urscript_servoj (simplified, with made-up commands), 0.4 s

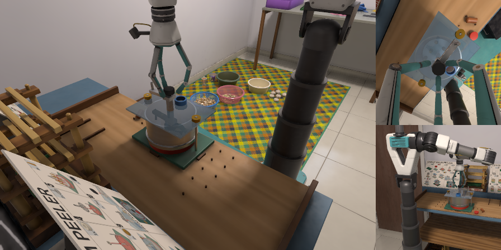R joints 48 67 -68 130 67 -87 -127, 423 -291 220, 0 0 -100, -99 -12 0, 43, tips 0 -28 200, 24 14 199, -24 14 199. Torso joints 539. Base. Camera 866 172 567, -60 -53 -60, -65 76 -2
servoj([0.8409, 1.1669, -1.1828, 2.2608, 1.1729, -1.5249, -2.2141])
rq_move(193)
set_thumb([0.000, -0.028, 0.200])
set_index([0.024, 0.014, 0.199])
set_middle([-0.024, 0.014, 0.199])
set_torso([0.539])
set_base([0.000, 0.000, 0.0000])

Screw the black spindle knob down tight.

servoj([0.8736, 1.1752, -1.2202, 2.2641, 1.1784, -1.5105, -2.8875])
rq_move(231)
set_thumb([0.000, -0.014, 0.200])
set_index([0.013, 0.007, 0.199])
set_middle([-0.013, 0.007, 0.199])
set_base([0.000, 0.000, -0.0001])
